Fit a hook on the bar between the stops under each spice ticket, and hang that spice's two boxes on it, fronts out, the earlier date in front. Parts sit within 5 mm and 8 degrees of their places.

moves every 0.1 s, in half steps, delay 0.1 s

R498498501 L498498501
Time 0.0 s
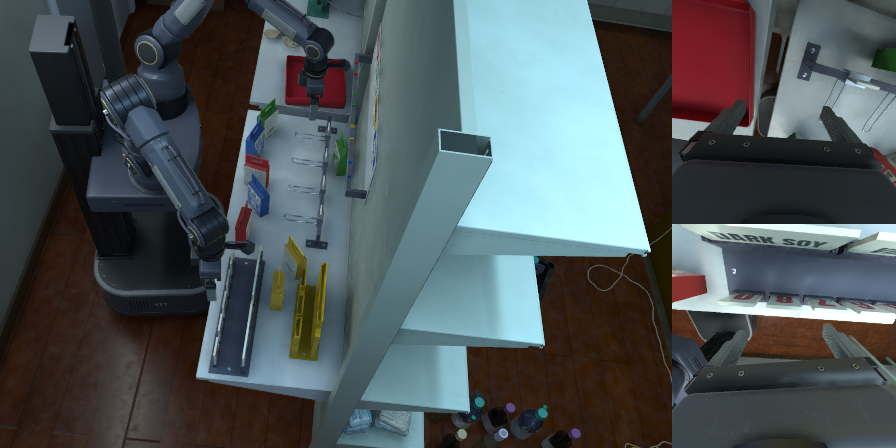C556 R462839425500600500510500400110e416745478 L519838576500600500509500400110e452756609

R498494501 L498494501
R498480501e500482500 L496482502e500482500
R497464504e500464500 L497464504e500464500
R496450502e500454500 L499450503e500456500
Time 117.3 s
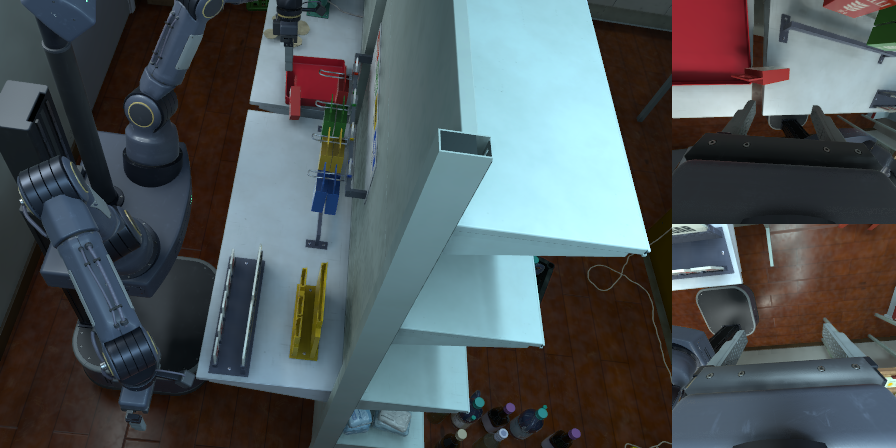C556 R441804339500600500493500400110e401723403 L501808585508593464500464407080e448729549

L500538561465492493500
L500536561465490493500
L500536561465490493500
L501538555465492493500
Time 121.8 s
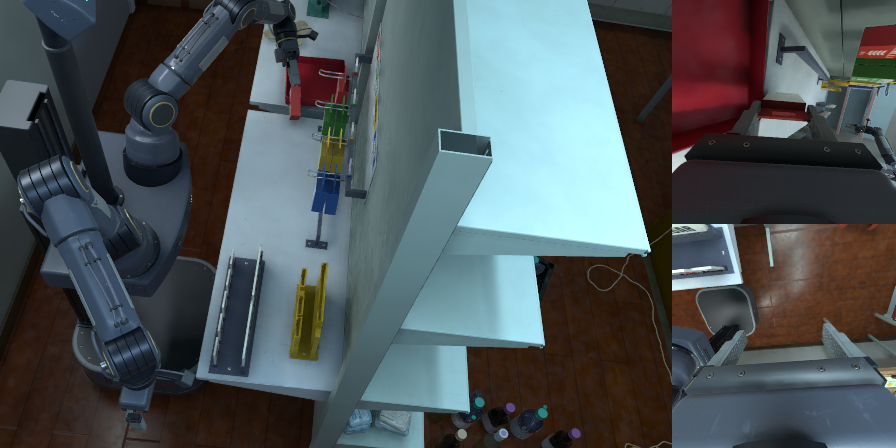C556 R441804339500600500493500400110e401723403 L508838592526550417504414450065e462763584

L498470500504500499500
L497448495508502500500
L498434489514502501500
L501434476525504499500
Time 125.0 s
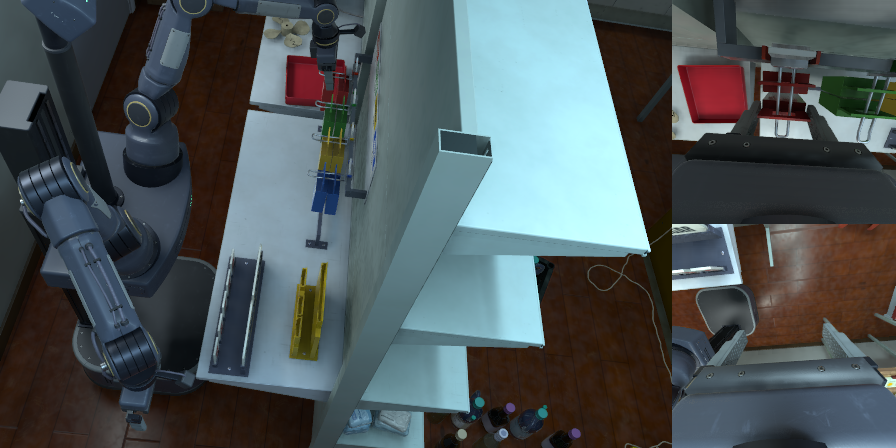C556 R442804339500600500493500400110e401723403 L530794559521598499493500400065e442726546

hold
hold
hold
L498500502500500500514
hold
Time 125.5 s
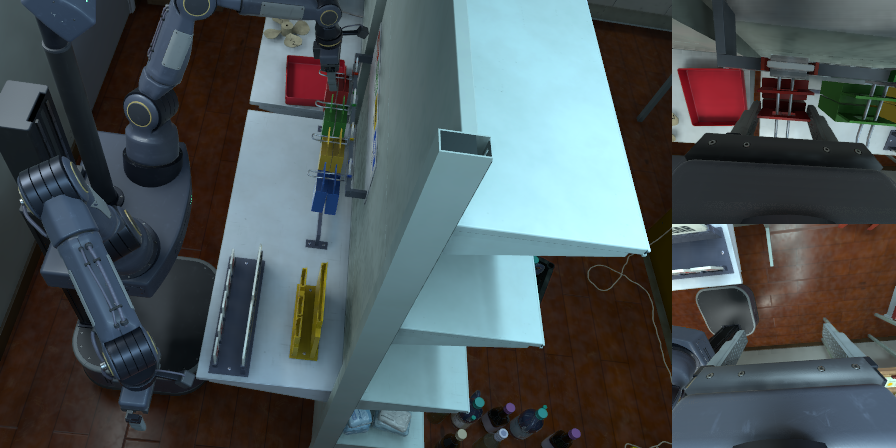C556 R441804339500600500493500400110e401723403 L532795559521598499493500400065e443726546

hold
hold
hold
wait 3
L487492501
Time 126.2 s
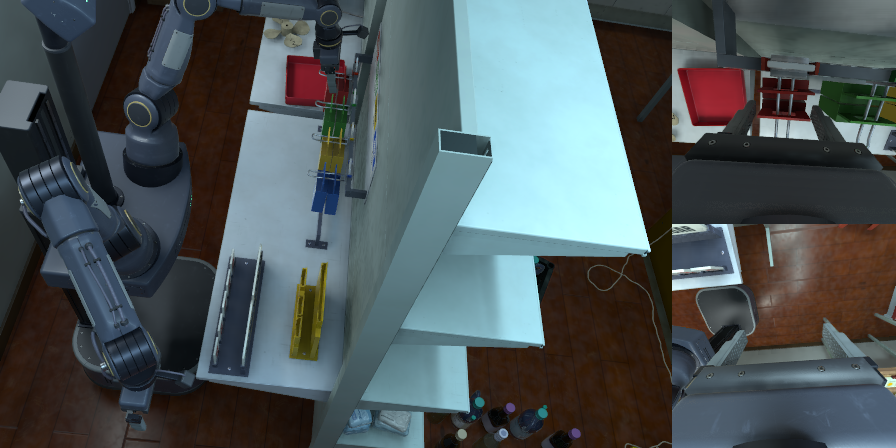C556 R441804339500600500493500400110e401723403 L532795559521598499493500400079e443726546

L475484501
L454468497500498502500
L439456487499498504500
L441448457501498506500
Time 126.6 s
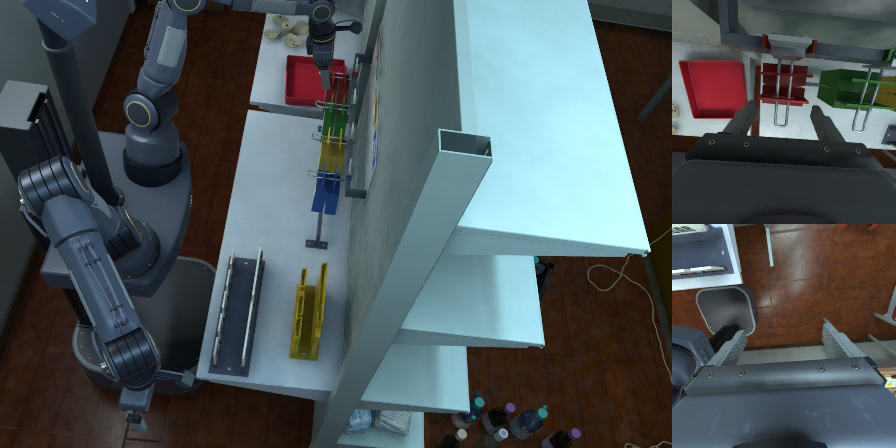C556 R442804339500600500493500400110e401723403 L525790558520598499494500400079e438725547

L456446428500498510500
L475454401500498510500
L493464386500498510500
L505476378500500508500
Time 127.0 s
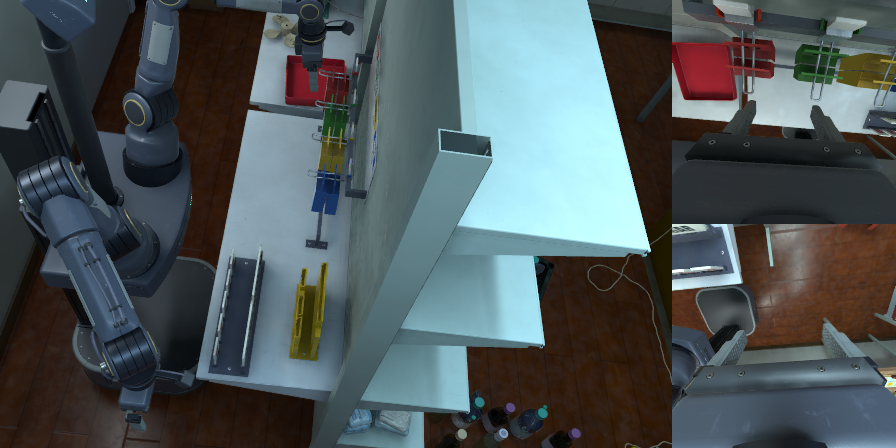C556 R441804339500600500493500400110e401723403 L517780541514599499496500400079e431723547

L512486380501500506500
L517492379499500506500
L519498379499502506500
L520506382501502506500
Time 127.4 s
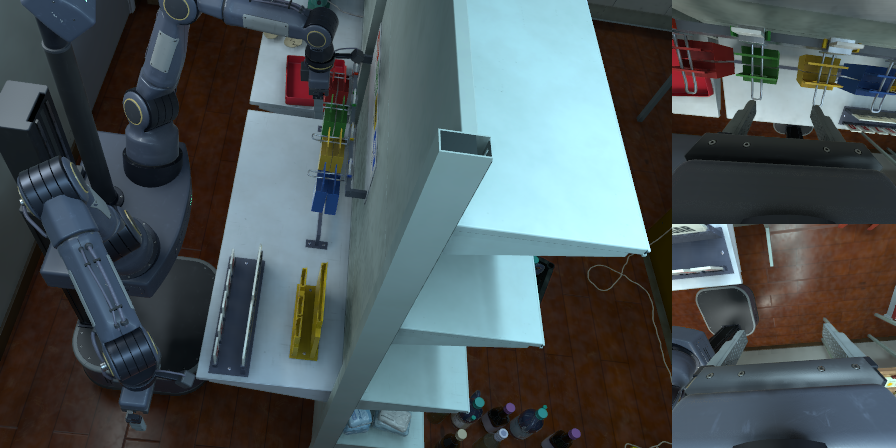C556 R442804339500600500493500400110e401723403 L521777515509600500496500400079e439723537

L520510382499502506500
L522516384499502506500
L522520384499502506500
L519524396501500506500
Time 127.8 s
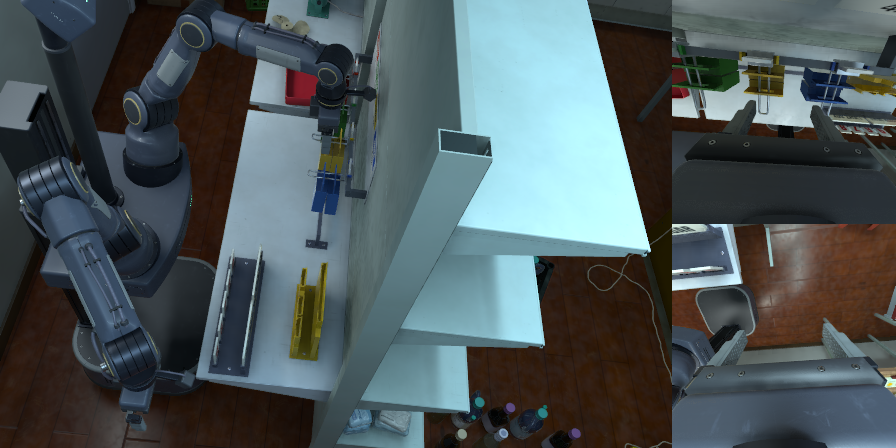C556 R441804339500600500494500400110e401723403 L526780489504600500494500400079e450728522

L515522415499500506500
L509514445499502504500
L506508471
L501504486
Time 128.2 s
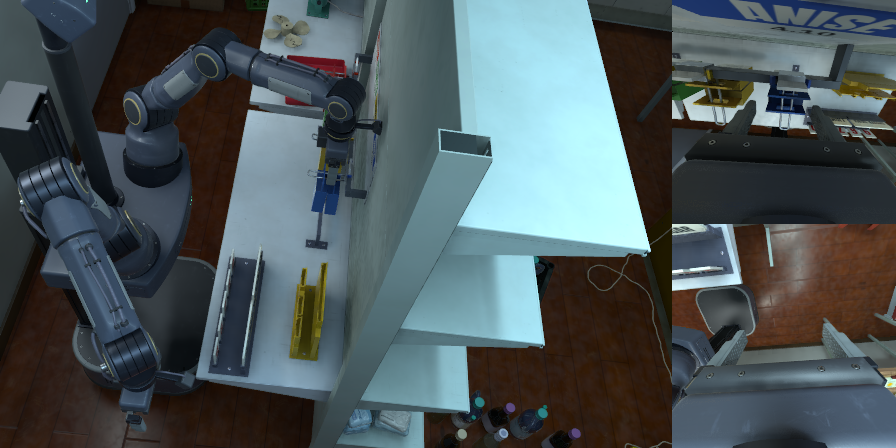C556 R442804339500600500493500400110e401723403 L529784473500600501494501400079e459736509

hold
hold
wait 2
L499498504
L499498506
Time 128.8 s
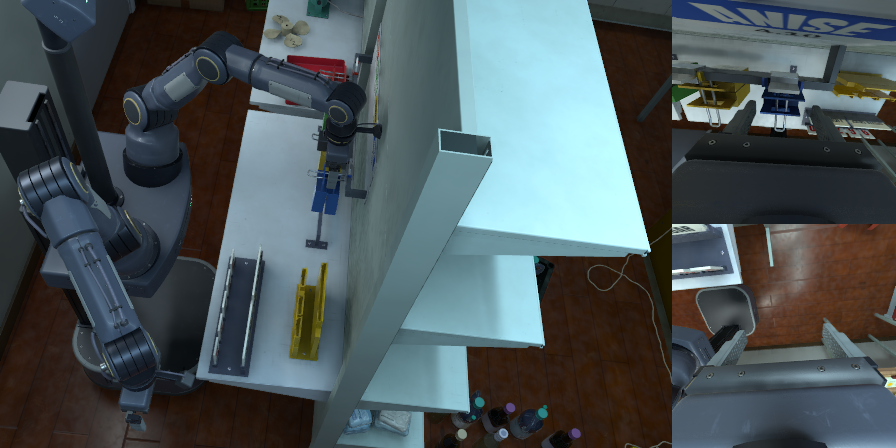C556 R441804339500600500493500400110e401723403 L529785472500600500494500400079e460737508

hold
hold
hold
L500510502500500500497
L504522503
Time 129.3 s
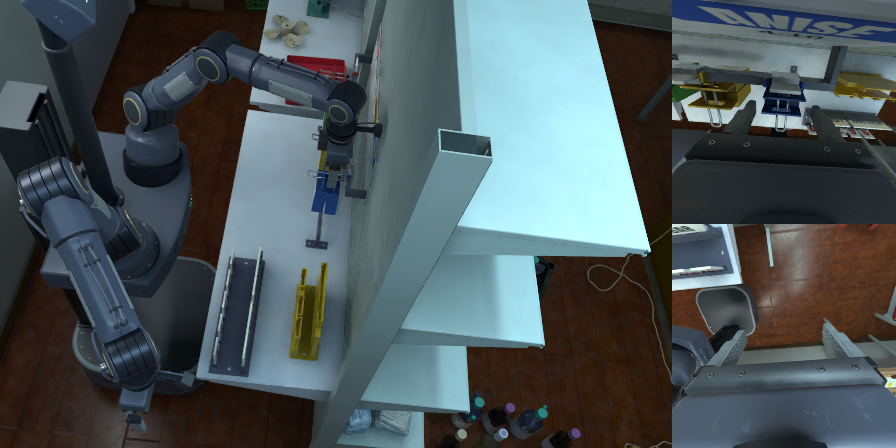C556 R441804339500600500493500400110e401723403 L530784472500600500494500400079e460737508

L508536502e504504493
L510544502e506506493
L508542502e507506495
L505530503498500500497e507506497
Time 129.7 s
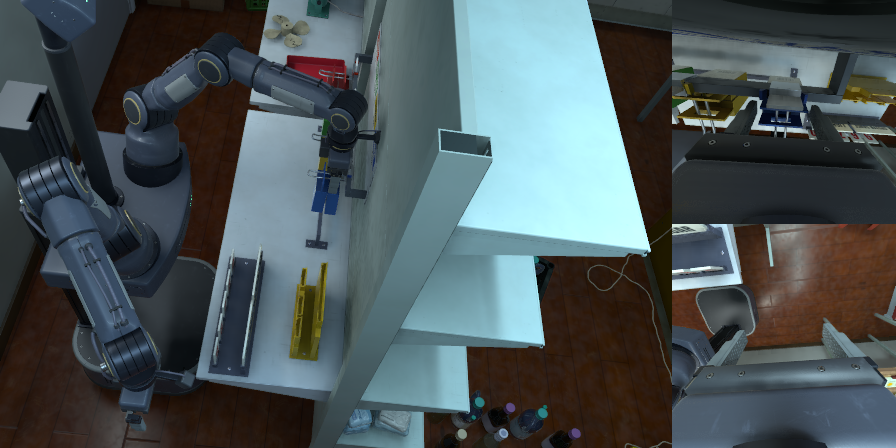C556 R441804339500600500493500400110e401722403 L531792472500600500494500400076e461738507

L502514502e504504499
L498502502500500500497e502502498
L498498502
L498498502500500500497
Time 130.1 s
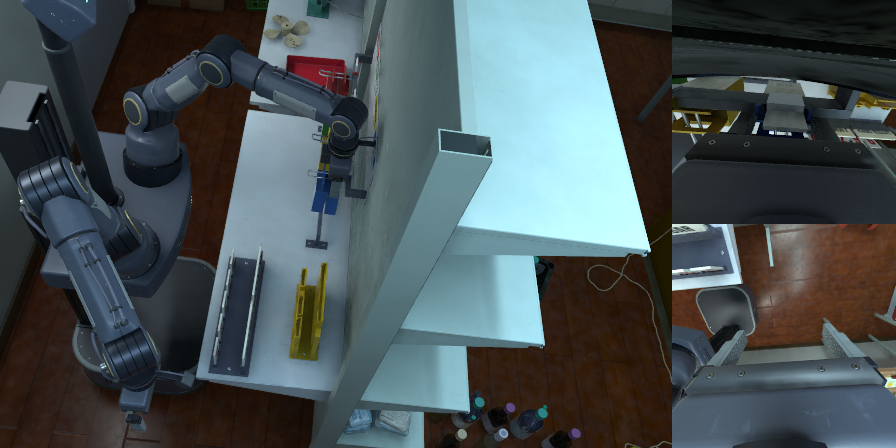C556 R441804339500600500493500400110e401723403 L532796472500600500494500400070e462738507

hold
L497498504500500500497
hold
hold
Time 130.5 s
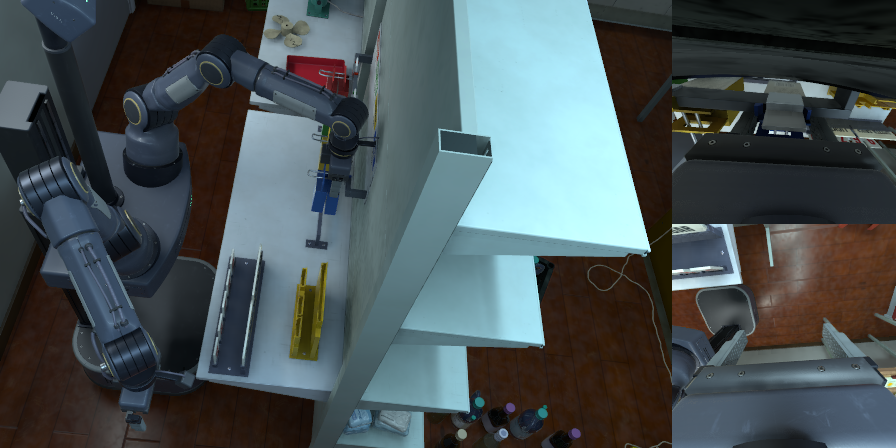C556 R441804339500600500493500400110e401723403 L532796472500600500494500400066e462738507

L505498505
L509498506
L507498506
hold
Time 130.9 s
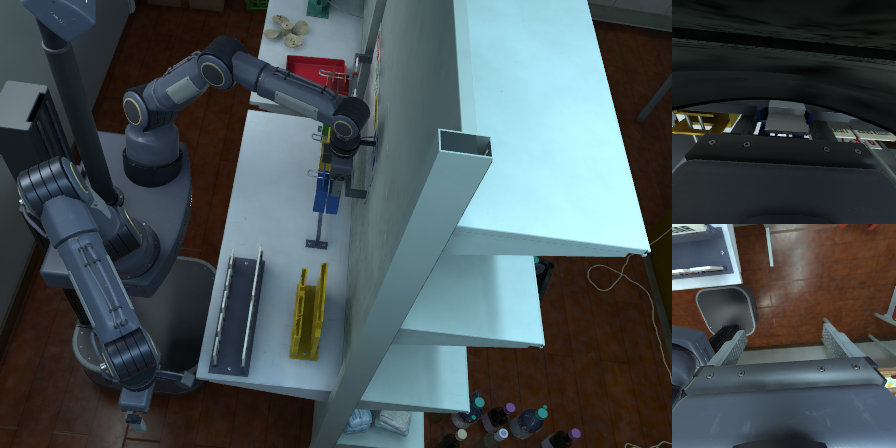C556 R441804339500600500493500400110e401723403 L533796472500600500494500400065e463739506

hold
hold
hold
L498498502498500500514
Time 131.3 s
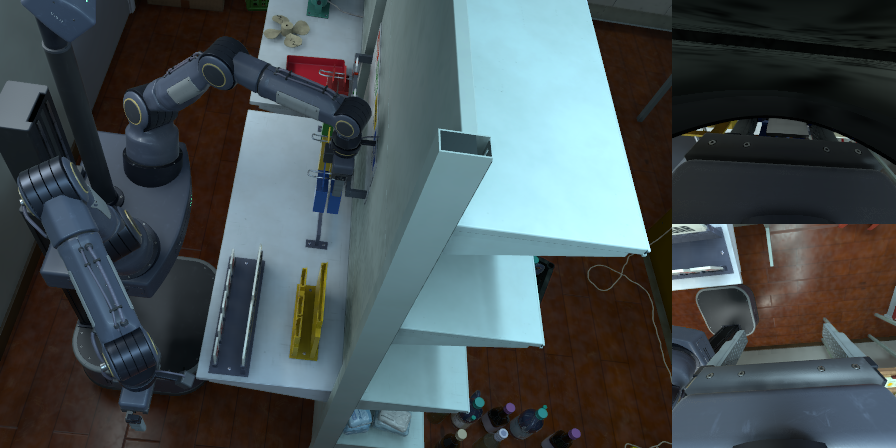C556 R441804339500600500493500400110e401723403 L534796472500600500494500400065e463739506

hold
L497498504500500500500
hold
hold
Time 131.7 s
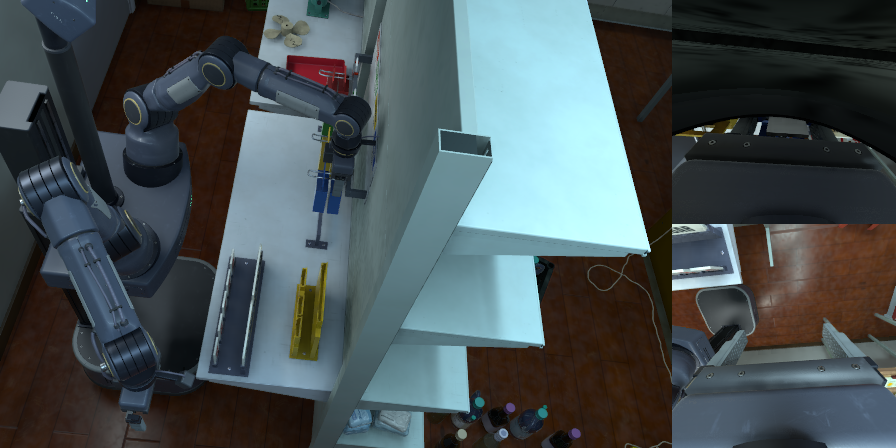C556 R441804339500600500493500400110e401723403 L534796472500600500494500400068e463739507

hold
hold
hold
L489500502500500500497
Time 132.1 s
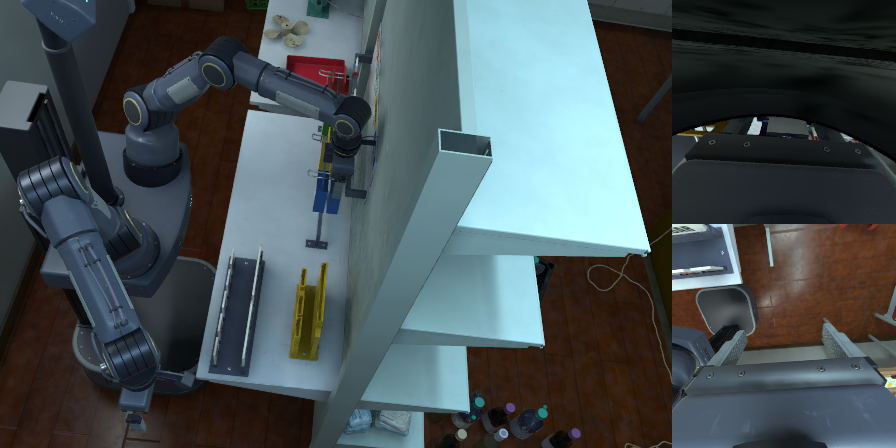C556 R441804339500600500493500400110e401723403 L534796472500600500494500400079e463739507

L481500502
L469498504
L460498506
L464498505500500500497
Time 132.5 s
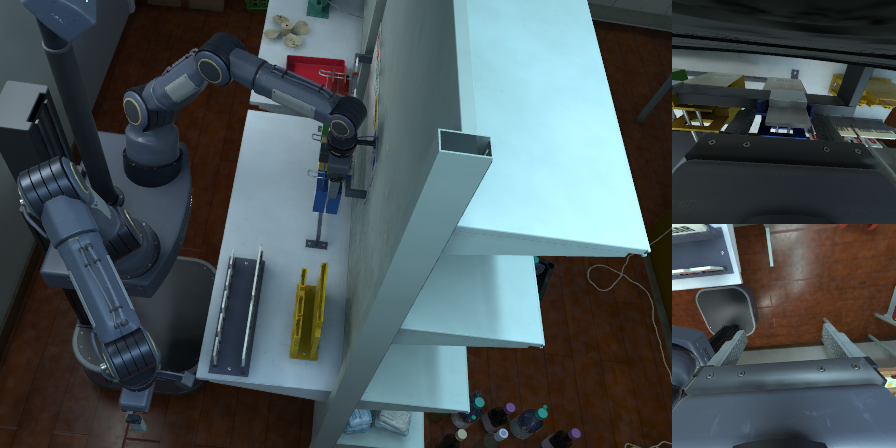C556 R441804339500600500493500400110e401723403 L530796472500600500494500400076e460737508

L477498503
L487500503500500500497
hold
L497498504500500500497
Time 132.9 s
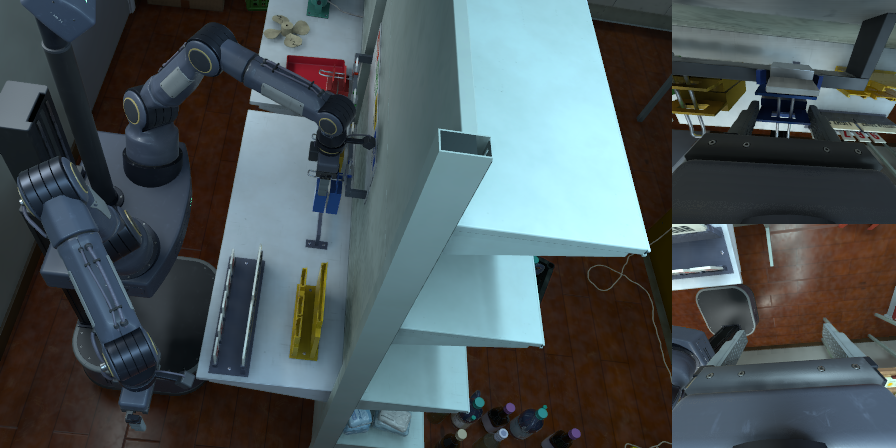C556 R441804339500600500493500400110e401723403 L525796473500600500494500400070e456733510

hold
L500498502498500500497
hold
hold
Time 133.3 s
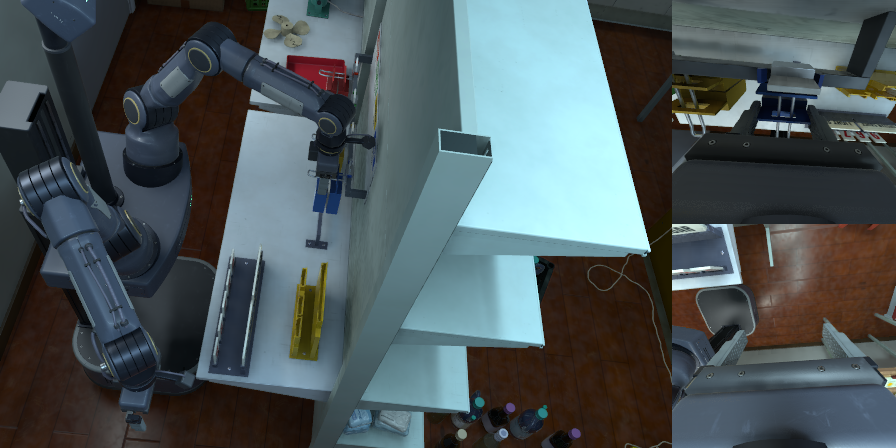C556 R441804339500600500493500400110e401723403 L525796473500600500494500400065e456733510

hold
L500498502
L502498500
hold
hold
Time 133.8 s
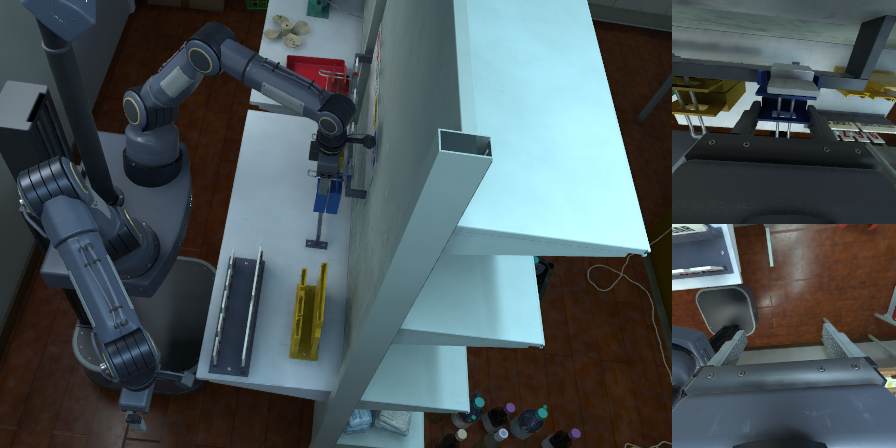C556 R441804339500600500493500400110e401723403 L526796473500600499494499400065e456733510

hold
L497498504502500500514
hold
hold
hold
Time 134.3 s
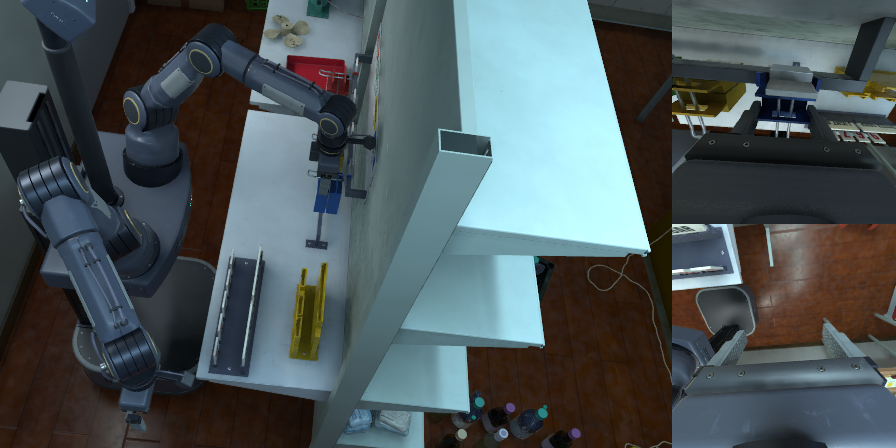C556 R441804339500600500493500400110e401723403 L526796473500600500494500400065e457734509

hold
hold
hold
hold
L489494504
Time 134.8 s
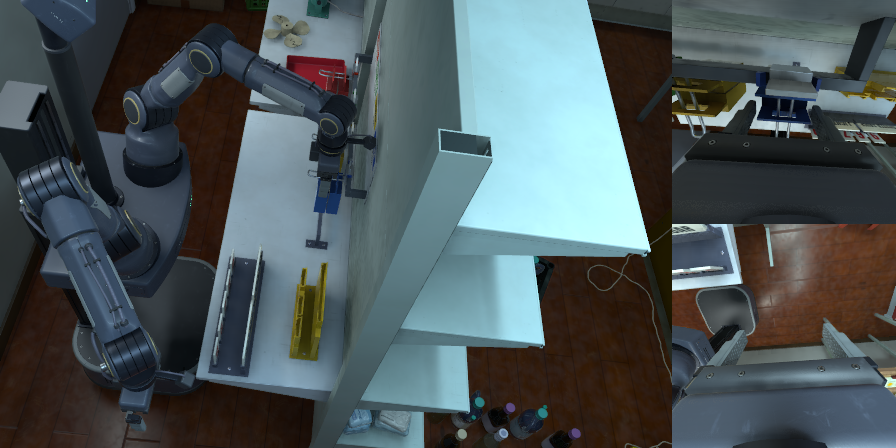C556 R441804339500600500493500400110e401723403 L526796473500600500494500400079e457734509

L477486503
L456476505
L435468507
L412466509
